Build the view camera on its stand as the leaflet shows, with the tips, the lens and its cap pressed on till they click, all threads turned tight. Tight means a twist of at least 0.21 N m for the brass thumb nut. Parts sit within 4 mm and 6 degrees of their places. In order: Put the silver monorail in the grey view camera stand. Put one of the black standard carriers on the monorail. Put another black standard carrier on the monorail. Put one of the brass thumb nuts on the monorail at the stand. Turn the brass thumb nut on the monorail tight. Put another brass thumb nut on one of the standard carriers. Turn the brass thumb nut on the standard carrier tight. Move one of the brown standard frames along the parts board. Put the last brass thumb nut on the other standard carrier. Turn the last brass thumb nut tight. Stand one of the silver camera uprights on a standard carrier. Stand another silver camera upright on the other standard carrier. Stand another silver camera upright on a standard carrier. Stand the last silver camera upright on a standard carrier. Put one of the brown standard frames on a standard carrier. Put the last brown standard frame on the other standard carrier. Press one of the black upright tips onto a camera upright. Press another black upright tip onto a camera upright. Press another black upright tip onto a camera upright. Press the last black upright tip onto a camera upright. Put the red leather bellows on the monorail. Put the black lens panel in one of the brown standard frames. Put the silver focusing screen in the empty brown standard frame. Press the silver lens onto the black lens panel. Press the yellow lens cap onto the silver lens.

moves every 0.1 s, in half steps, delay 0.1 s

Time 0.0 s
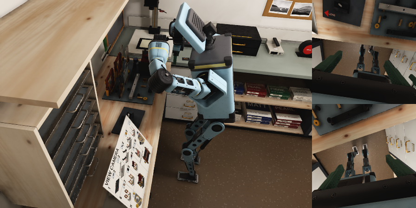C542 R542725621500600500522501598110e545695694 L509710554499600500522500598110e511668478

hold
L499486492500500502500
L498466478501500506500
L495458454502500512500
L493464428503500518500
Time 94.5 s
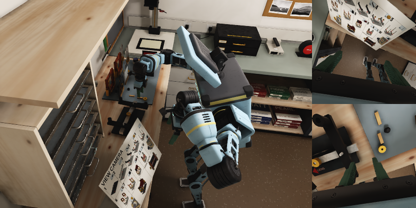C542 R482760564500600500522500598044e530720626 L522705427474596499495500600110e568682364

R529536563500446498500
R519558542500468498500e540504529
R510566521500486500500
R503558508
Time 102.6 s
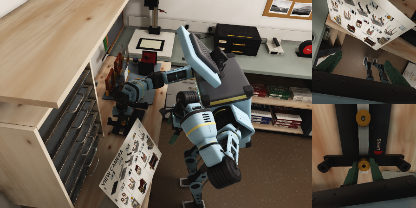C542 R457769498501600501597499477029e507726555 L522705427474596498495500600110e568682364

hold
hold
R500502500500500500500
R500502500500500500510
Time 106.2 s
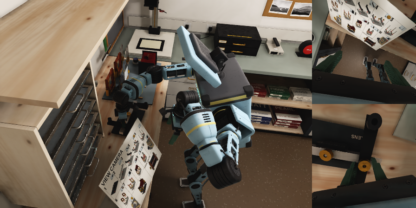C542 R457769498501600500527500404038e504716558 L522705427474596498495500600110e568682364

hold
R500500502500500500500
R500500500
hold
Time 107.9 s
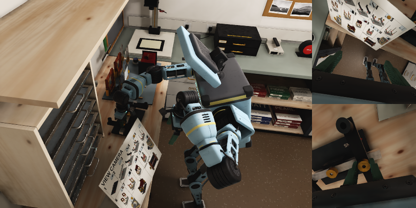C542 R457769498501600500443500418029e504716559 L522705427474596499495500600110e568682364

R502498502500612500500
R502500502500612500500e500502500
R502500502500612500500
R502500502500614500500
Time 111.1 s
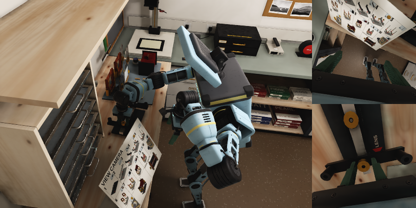C542 R457769498501600500600499493038e507726556 L522705427474596498495500600110e568682364

R500500500500388500500
R500500500500388500500
R500500500500388500500
R500500500500388500500
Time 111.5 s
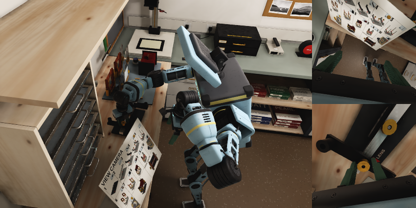C542 R457769498501600500578499562038e506724557 L522705427474596498495500600110e568682364

R500500500500388500500e496484502
R500500500500388500500
R498498500500388500500
R500500500500388498500
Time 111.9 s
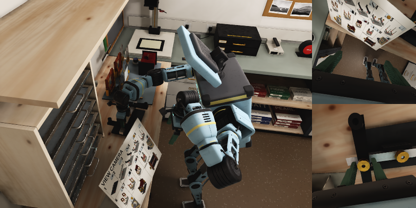C542 R457769498501600500505500600038e506721558 L522705427474596498495500600110e568682364

R500500500500388500500
R500500500500388500500e496488504
R500500500500388500500
R500498500500388500500
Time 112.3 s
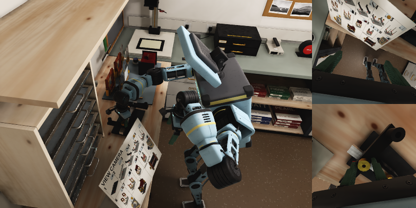C542 R457769498501600500421501562038e505719558 L522705427474596498495500600110e568682364

R500498500500390500500
R500500500500388500500
R500502500500388500500e498488502
R500500500500390500500
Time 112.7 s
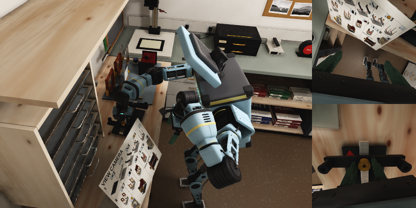C542 R457769498501600500402501482038e505717558 L522705427474596498495500600110e568682364

R500500500500388500500
R500500500500388500500
R500500500500388500500
R500500500500388500500
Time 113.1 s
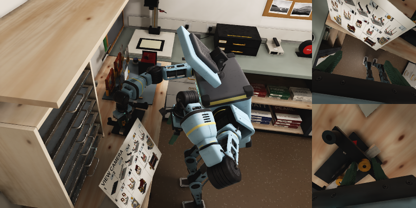C542 R457769498501600500448500415038e504717558 L522705427474596498495500600110e568682364

R500500500500388500500e498490502
R500500500500388500500
R498500500500396500500
R500500500500436500500
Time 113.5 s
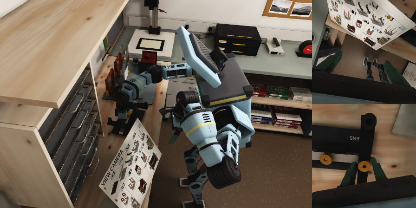C542 R457769498501600500527500404038e504715559 L522705427474596498495500600110e568682364

R500500500500476500500
hold
R500500500
R500500500498502500493
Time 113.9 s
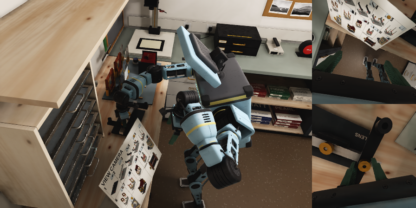C542 R457769498501600500537500407038e504715559 L522705427474596498495500600110e568682364

hold
R500500500500500500493
hold
R500500502500508500500
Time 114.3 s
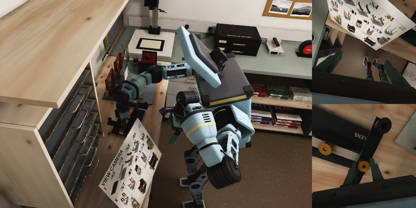C542 R457769498501600499537499407029e504715559 L522705427474596498495500600110e568682364

R500500502500548500500
R500500502502590500493e500498498
R500500502502608500504
R500500502500612500500
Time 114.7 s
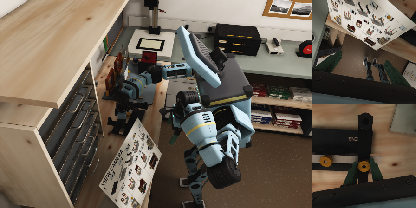C542 R457769498501600499482500402029e504716559 L522705427474596499495500600110e568682364

R500500502500610500500
R500500502500612500500e500502498
R500500502500612500500
R500500502500612500500
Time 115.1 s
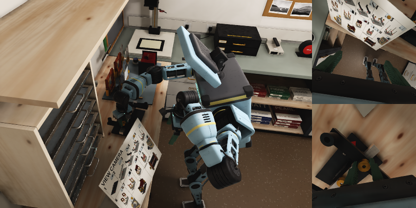C542 R457769498500600499415500448029e505717559 L522705427474596499495500600110e568682364

R500500502500612500500
R502500502500612498500e500502500
R502500502500612500500
R502500502500612500500
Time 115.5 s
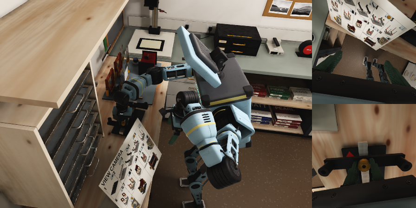C542 R457769498500600500402501519029e505718558 L522705427474596499495500600110e568682364

R502500502500612498500
R502500502500612498500
R502500502500612500500e502504500
R502500502500612500500
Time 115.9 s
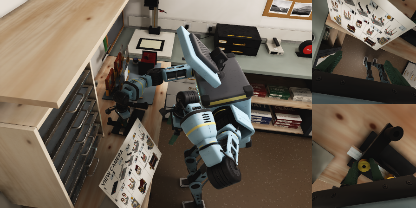C542 R457769498500600500459500591029e505720558 L522705427474596499495500600110e568682364

R502500502500612500500
R502500502500612500500
R502500502500612500500e500508500
R502500502500612500500
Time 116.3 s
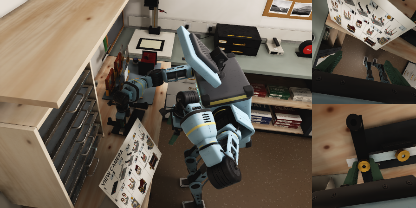C542 R457769498501600500541500591029e506722557 L522705427474596499495500600110e568682364

R502500500500612500500
R502500500500612500500
R502500500500614500500e502508498
R502500500500614500500
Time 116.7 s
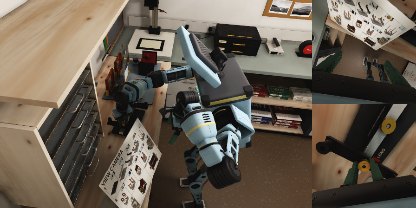C542 R457769498501600500595499530029e506724556 L522705427474596498495500600110e568682364

R502500500500612500500
R502500500500604500500
R502500500500566500500
hold
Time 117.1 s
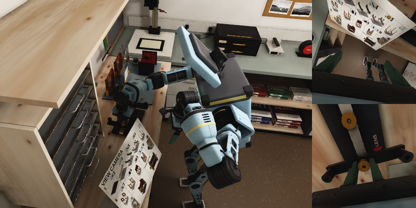C542 R457769498501600500592499461029e507727555 L522705427474596498495500600110e568682364

hold
R502500500500500500500
hold
hold
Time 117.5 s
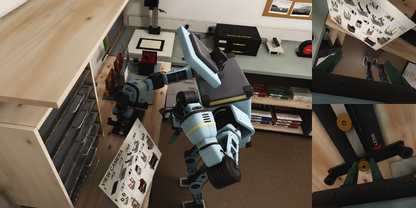C542 R457769498501600500591499459029e507727555 L522705427474596498495500600110e568682364

R502500500500498500510
R502500500500498500509
R500500500
hold
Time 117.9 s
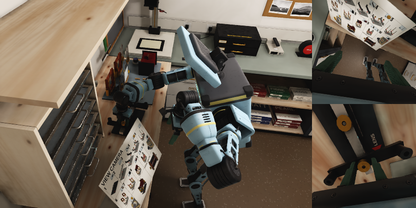C542 R458770498502600500592499460038e507727555 L522705427474596498495500600110e568682364

R500500500500492500500
R500500500500452500500e498488506
R500500500500412500500
R500498500500394500500
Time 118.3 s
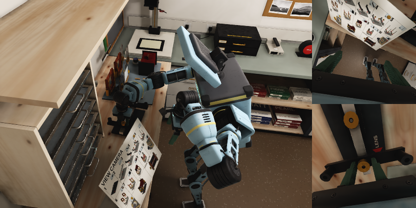C542 R457769498501600500600499493038e506725556 L522705427474596498495500600110e568682364

R500500500500388500500
R498498500500386500500
R500500500500388500500e496484506
R500502500500390500500
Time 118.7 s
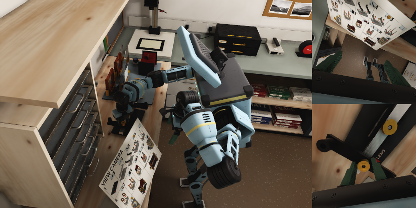C542 R457769498501600500578499562038e506724556 L522705427474596498495500600110e568682364

R500500500500388500500
R500500500500388498500
R500500500500388498500
R500500500500388500500e498488504
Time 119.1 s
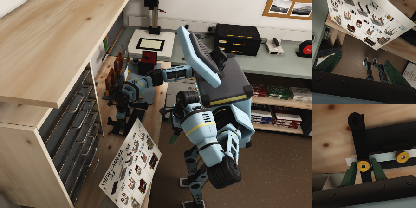C542 R457769498501600500505500600038e505721557 L522705427474596498495500600110e568682364

R500500500500388500500
R500498500500390500500
R500500500500388500500
R500500500500388500500
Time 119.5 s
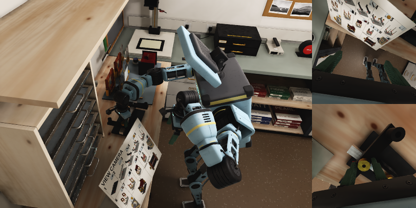C542 R457769498500600500422500562038e505719558 L522705427474596498495500600110e568682364

R500500500500388498500e498488502
R500500500500388498500
R500500500500388500500
R500500500500388500500
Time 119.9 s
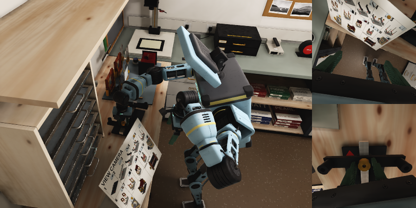C542 R457769498501600500400501493038e505718558 L522705427474596498495500600110e568682364

R500500502500388500500
R500500500500390500500e498488502
R500500500500388500500
R500498500500388500500
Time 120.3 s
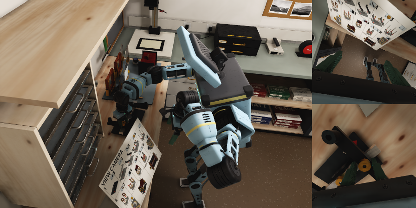C542 R457769498501600500448501415038e504716559 L522705427474596498495500600110e568682364

R500500500500388500500
R500500500500388500500
R500500500500396500500e500492500
R500500500500436500500
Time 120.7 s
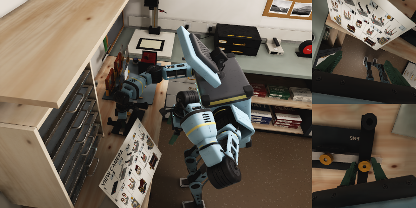C542 R457769498501600500527500404038e504715559 L522705427474596498495500600110e568682364

R500500500500478500500
hold
hold
R500500500500500500493
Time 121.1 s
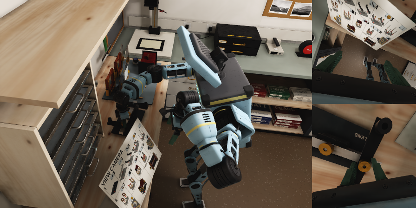C542 R457769498501600500536500407038e504715559 L522705427474596498495500600110e568682364

hold
R500500500500500500493
hold
R498500500500508500493
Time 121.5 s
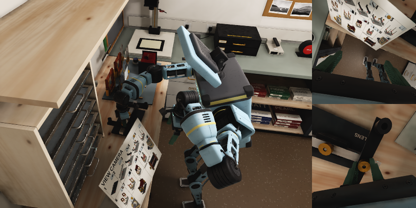C542 R457769498501600500537500407030e504715559 L522705427474596498495500600110e568682364

R498500500500548500500
R498500500500590500500
R498500502500608500500e500502502
R498500502500610500500
